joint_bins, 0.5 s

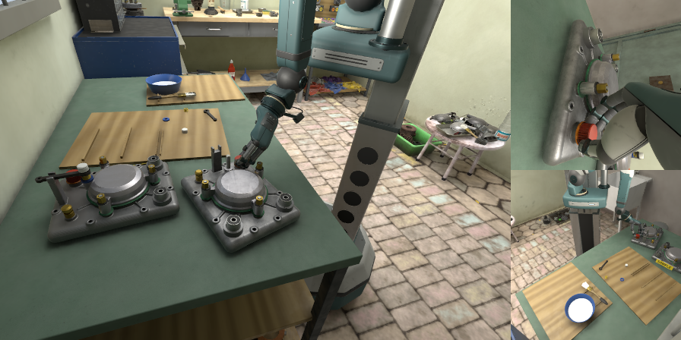R joints -78 55 130 -54 -49, 171 449 859, 52 24 -82, -42 91 0, 21, tips 15 28 124, 23 64 125, 6 64 124. Torso joints 747. Base. Camera -132 946 1251, 38 -71 -59, -86 -50 6

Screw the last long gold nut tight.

137 114 115 187 221 14 128 128 127 128 128 129 128 128 128 128 128 128 128
